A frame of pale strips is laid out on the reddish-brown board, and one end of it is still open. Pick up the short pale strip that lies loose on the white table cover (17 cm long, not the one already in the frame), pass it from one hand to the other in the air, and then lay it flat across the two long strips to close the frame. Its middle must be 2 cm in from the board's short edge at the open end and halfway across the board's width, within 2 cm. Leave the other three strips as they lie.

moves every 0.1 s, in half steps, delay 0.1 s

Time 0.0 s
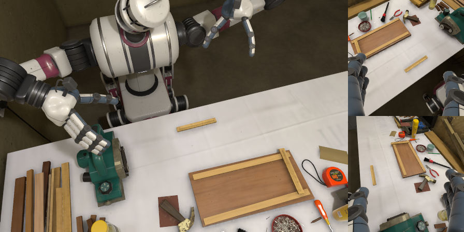C557 R453627329580559490497487401126t500425645i523574647m500574647r477574647e346639360 L538630401483575436407508535126t500576645i523426647m500426647r477426647e591635484

hold
Ri500503499r500503499
Ri500511495r500511495
Ri500517491r500517491
Ri500520489r500520489
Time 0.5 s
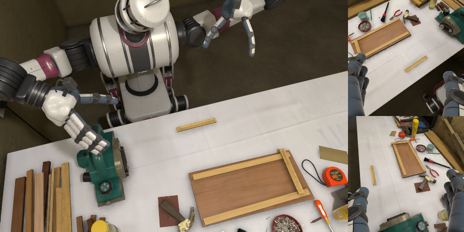C557 R453627329580559490497487401126t500425645i523579645m500574647r477579645e346639360 L538630401483575436407508535126t500576645i523426647m500426647r477426647e591635484

hold
Ri500513491r500513491
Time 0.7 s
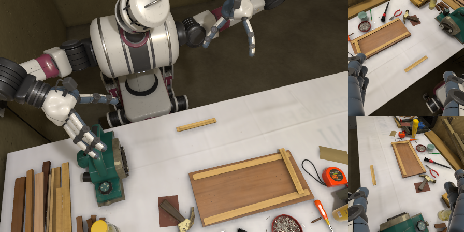C557 R453627329580559490497487401126t500425645i523592638m500574647r477592638e346639360 L538630401483575436407508535126t500576645i523426647m500426647r477426647e591635484

Ri500507494r500507494
hold
